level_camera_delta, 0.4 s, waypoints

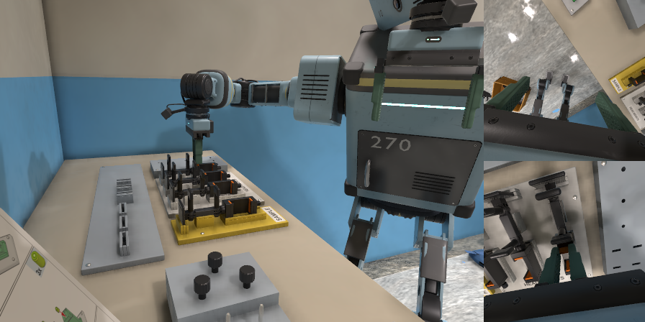R -125 235 865, 0 100 0, -35 0 93, 15. L 271 51 463, 0 100 0, -87 0 49, 110. Base. Camera 300, 1 27 96, 100 -2 0

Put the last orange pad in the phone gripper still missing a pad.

R500507500500500500485 L500500500
